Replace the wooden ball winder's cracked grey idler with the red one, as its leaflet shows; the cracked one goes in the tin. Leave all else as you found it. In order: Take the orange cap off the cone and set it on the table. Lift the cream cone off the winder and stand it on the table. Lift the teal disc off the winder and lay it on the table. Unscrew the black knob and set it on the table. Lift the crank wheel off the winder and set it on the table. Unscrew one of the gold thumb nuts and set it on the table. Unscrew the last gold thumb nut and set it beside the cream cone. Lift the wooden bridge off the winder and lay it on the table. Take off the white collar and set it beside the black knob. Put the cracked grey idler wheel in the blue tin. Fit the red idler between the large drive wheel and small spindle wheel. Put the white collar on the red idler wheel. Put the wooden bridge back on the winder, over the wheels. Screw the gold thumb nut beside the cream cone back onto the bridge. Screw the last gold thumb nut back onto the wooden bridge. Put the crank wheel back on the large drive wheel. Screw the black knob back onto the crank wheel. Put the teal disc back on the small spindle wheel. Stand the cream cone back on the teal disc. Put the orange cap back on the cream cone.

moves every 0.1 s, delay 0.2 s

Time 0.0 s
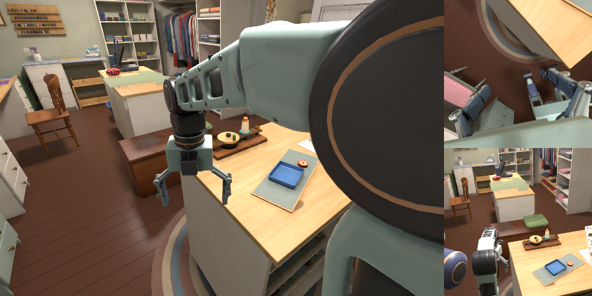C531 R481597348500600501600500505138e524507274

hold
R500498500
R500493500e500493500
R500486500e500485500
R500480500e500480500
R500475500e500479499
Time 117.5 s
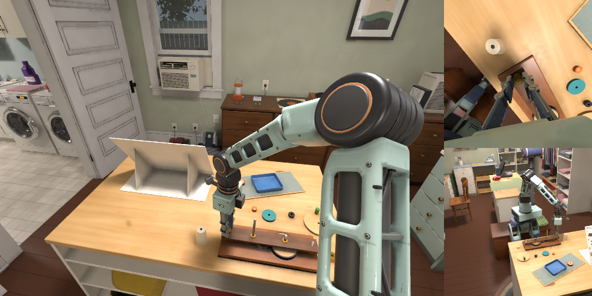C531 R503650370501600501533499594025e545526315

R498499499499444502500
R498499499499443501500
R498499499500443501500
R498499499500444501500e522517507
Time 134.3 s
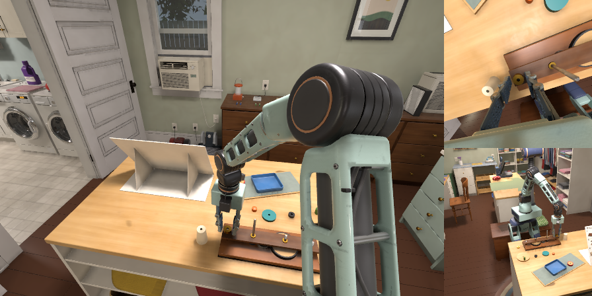C531 R503649370500600500594500466038e533522311

R500500500500511500500
hold
R500500500500500500500
hold
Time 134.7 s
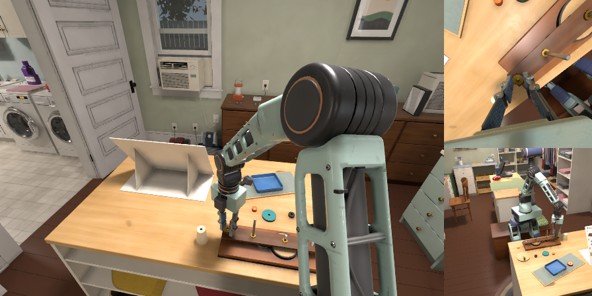C531 R503649370500600500579500439026e531521310

hold
hold
hold
R500500500500488500500
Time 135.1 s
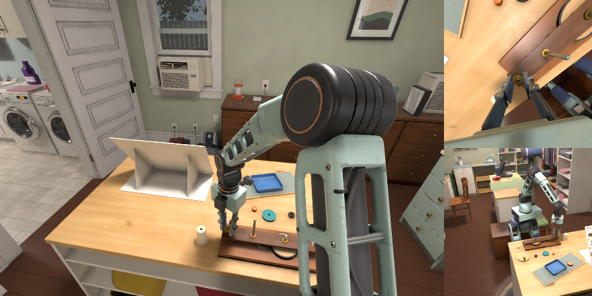C531 R503649370500600500579500439025e531521311

R500500499500475500500
R500500499500461500500
R499500499500451501500
R499500499500447501500
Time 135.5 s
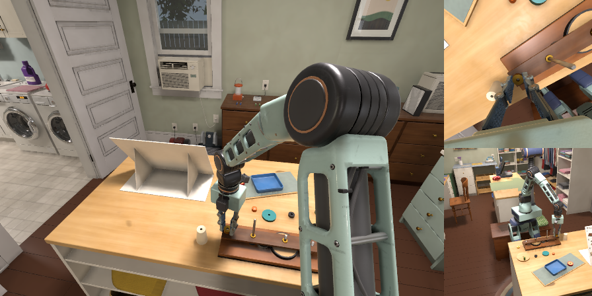C531 R503649370500600500592500462025e532521311

R499500499500446501500
R499500499500446501500
R499500499500445501500
R499500499499445501500e522508507
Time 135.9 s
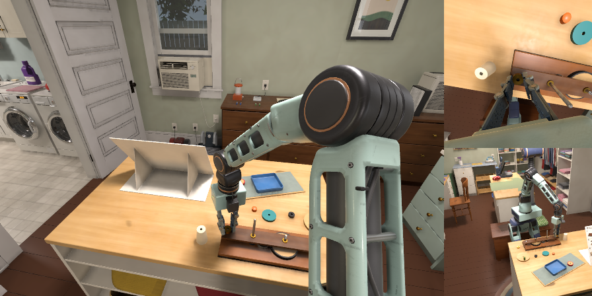C531 R503649370501600500592499539025e538523312

R499499499499446501500
R498499499499446502500
R498499499499446502500
R498499499500446501500
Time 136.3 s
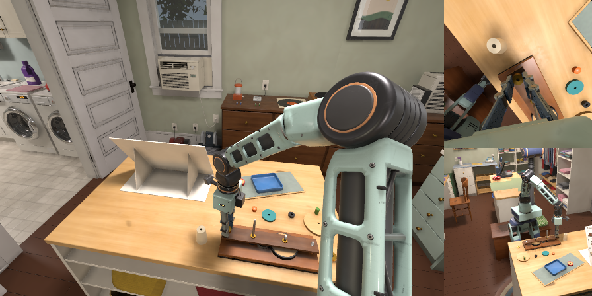C531 R504649370501600500522499598025e548527315

R498499499500446501500e522513507
R498499499499445501500
R498500499499447502500
R498500499500458502500
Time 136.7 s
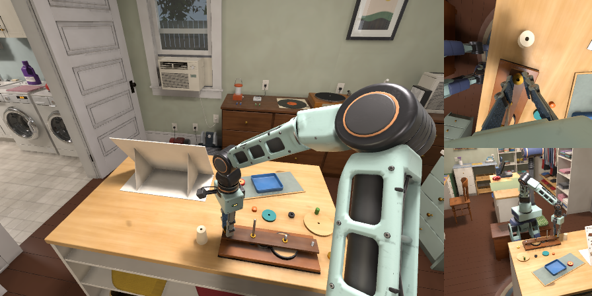C531 R504649370501600501451500587025e554530318

R498500499500469501500
R498499499500483500500
R498497499
R498496499
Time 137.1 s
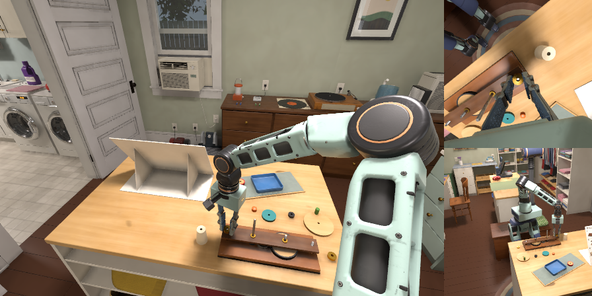C531 R504649370501600500411500547025e561535320

R498497499
R498498499
hold
hold
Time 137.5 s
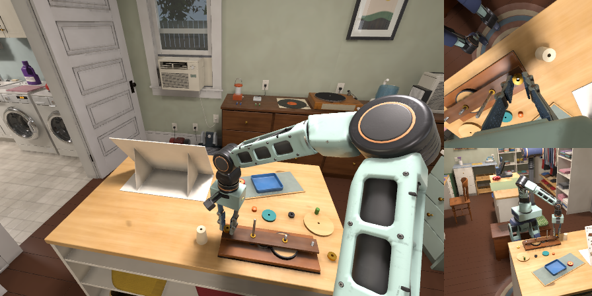C531 R504648370501600500411500545025e561535320

R498493499
R497486500499503501500
R492482502500512501500
R488483506500523500500
R481488510499536499500e478494503
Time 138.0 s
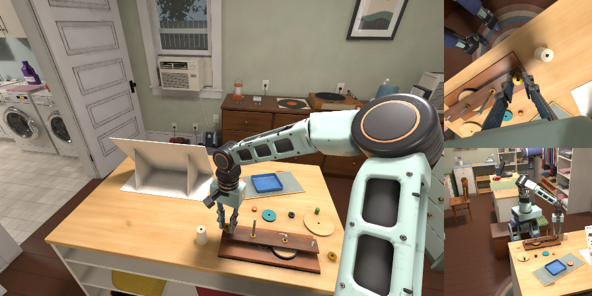C531 R503644371500600500412500548025e560533318

R475494513499546499500e472498508
R473500514500551499500e468499509
R472504513501552499500e468500509
R472508513501553500500
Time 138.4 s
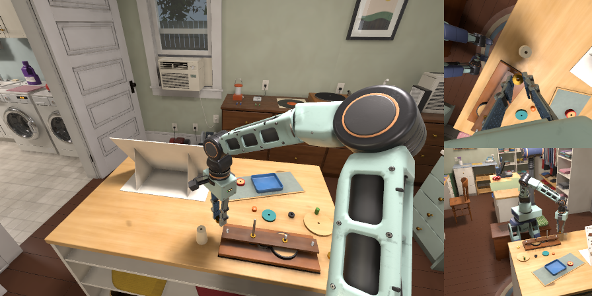C531 R495640374500600499446501584025e552531320

R473511513500552500500
R473515514500552500500
R472520514501552499500
R474527513501549499500
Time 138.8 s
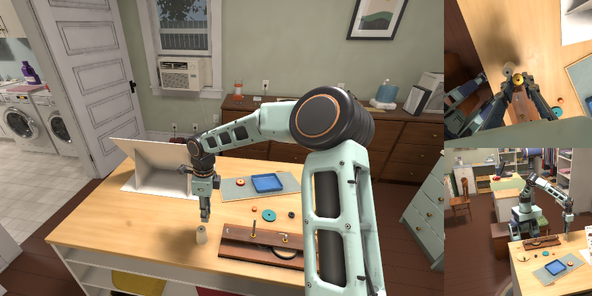C531 R481644381500600499532501595025e533534326

R477532511501544500500
R485532507501530501500e482518513
R493527503501516500500
R498517501
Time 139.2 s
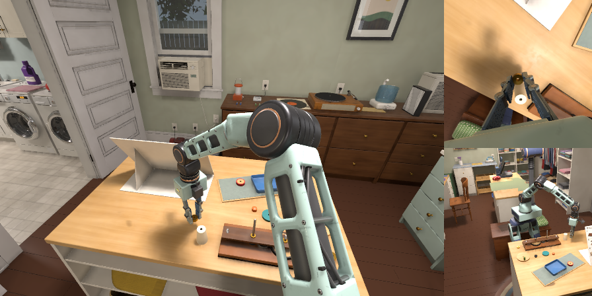C531 R471654385501600500582500558025e522540330

R499510500
R501506500
R501504500500500501500
R500502500
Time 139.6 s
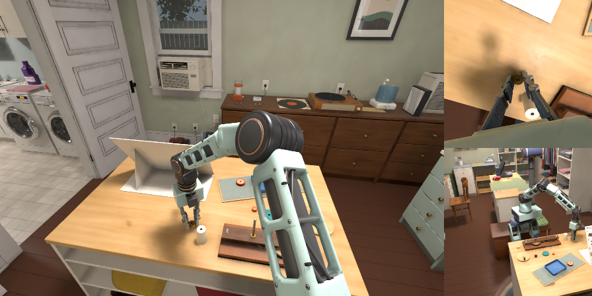C531 R469663386500600500589499546025e519544333

R500501500500500500513
hold
R500501500
hold
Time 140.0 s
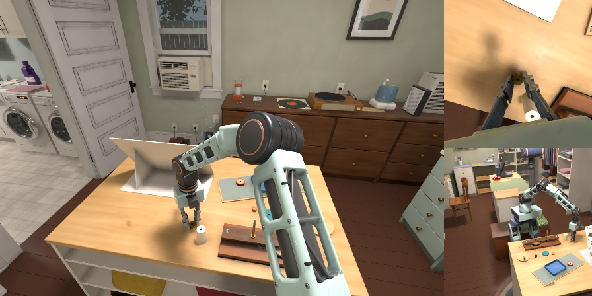C531 R469664386500600500589500546027e519545333

hold
hold
R500490500
R501479499500502500526
R510468497500509500500
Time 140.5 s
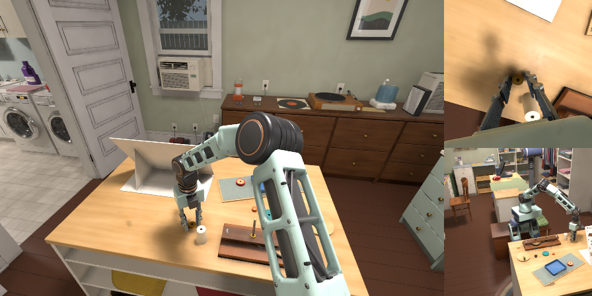C531 R469664386500600500589500546038e520544333

R520462493499518500500
R531460491500528500500
R538463488500535499500
R543466486499538499500
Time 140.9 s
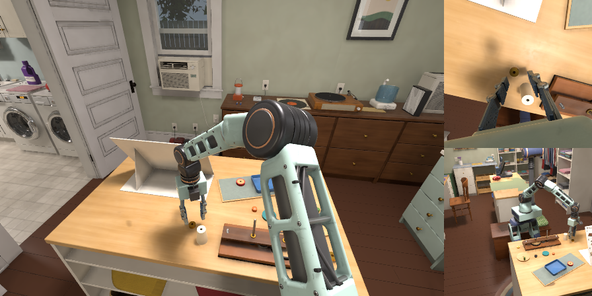C531 R474651385500600500595500532058e523536327

R545469486499541500500
R547472485499543500500e514477467
R548475485499544499500e513480468
R550479484499545499500
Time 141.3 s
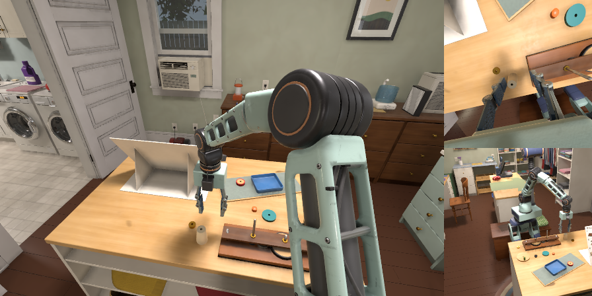C531 R492636379500600501597501475064e529522312

R551483484499546500500
R552489484499548500500
R552498483499548499500
R547513484499543499500
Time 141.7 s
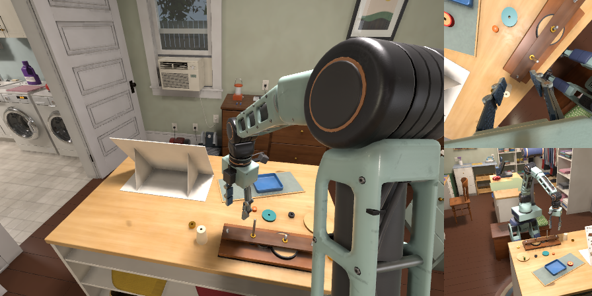C531 R514626372500600501559501419064e534514297

R542526486499537499500
R527537492499524499500
R514541496500513499500
R505535498
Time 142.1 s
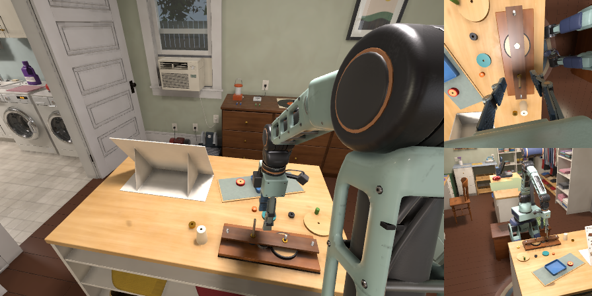C531 R535631365500600500496500400064e536512293

R501523499500501500500
R500513499
R500507500
hold
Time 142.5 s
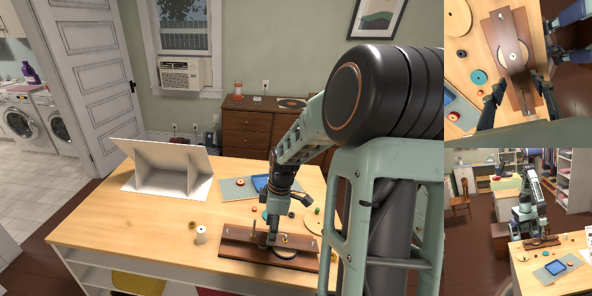C531 R539646364500600500484500401064e538516301

hold
R500500500
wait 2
R500506500
R499512500
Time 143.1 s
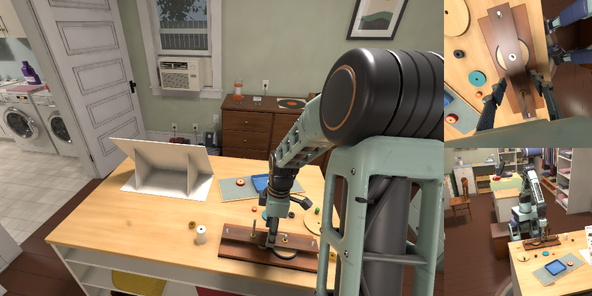C531 R539648364500600500484500401064e538516302

R499511500
R500507500
R500504500
R500503500
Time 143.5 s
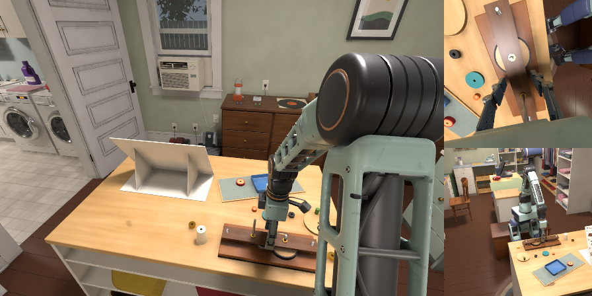C531 R538651364500600500484500401064e538518304

hold
hold
R500500500500499500471
hold
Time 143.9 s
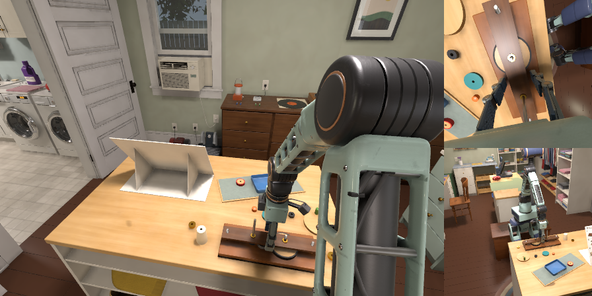C531 R539653364500600500484500401064e538518305

hold
hold
hold
hold
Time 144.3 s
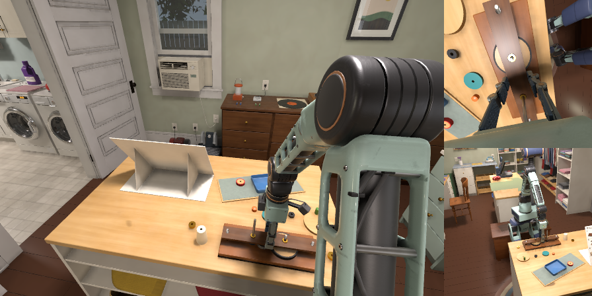C531 R539653364500600500485500401047e538518305

hold
hold
hold
hold
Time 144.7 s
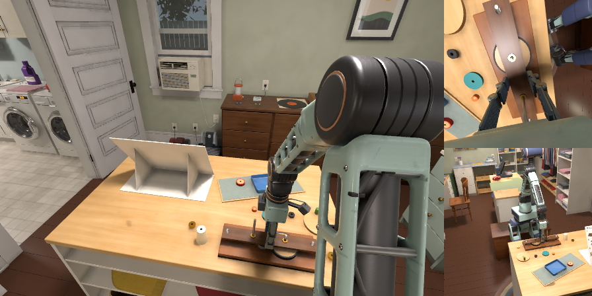C531 R539653364500600500485500401047e538518305

R500491500
R500480500
R500467500
R500458501
R500454501
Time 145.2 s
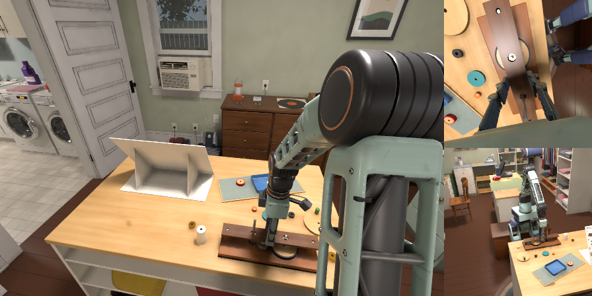C531 R539644364500600500485500401047e537515300

R499455501
R493466505
R485478511
R473493519
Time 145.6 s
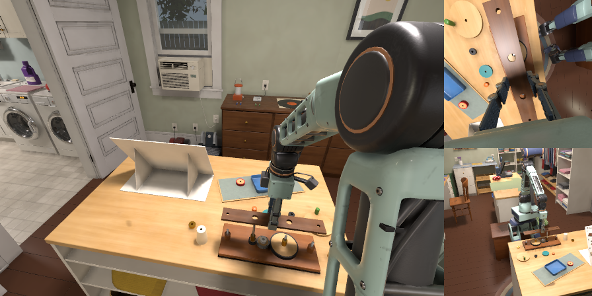C531 R537626365500600500485500401047e535511290

R463505526e496510524
R459515528e494513531
R459520528e491515532
R460522527
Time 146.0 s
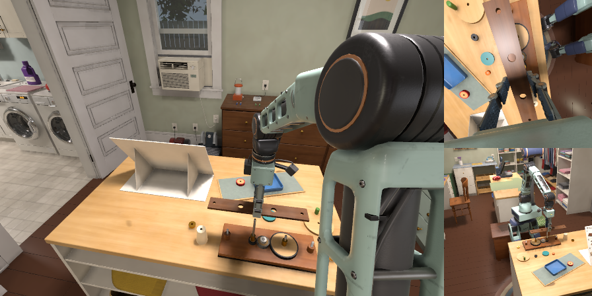C531 R525625374500600499485499401047e534513296

R460525527
R462527527
R463528526501500500500
R464530525
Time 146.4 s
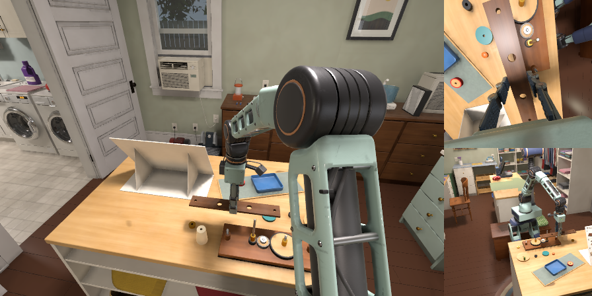C531 R507636386500600499485499401047e528521311

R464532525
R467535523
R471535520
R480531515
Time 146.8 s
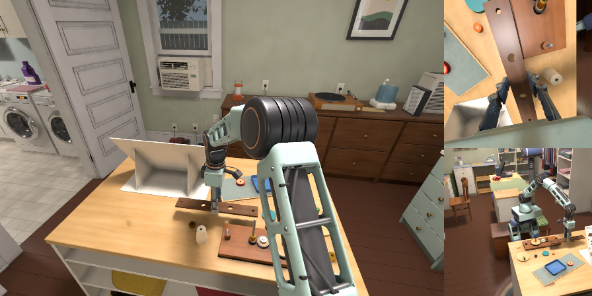C531 R489651398501600499485499401047e517538328

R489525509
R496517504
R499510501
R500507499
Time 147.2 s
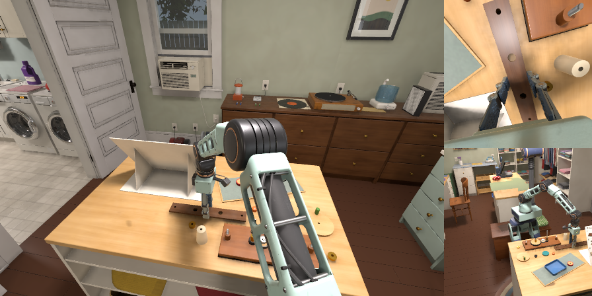C531 R483662402500600499485500401034e513546333

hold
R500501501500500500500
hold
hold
